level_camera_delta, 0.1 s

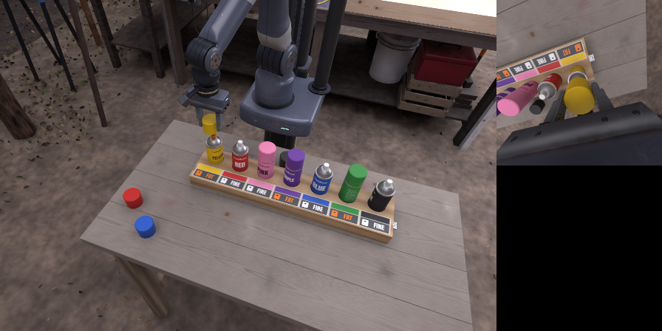R -104 623 709, -1 100 0, -93 -1 36, 48. Base. Camera 820, 1 75 66, 100 -2 0

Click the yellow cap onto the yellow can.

R504508499500500499497 B500500500
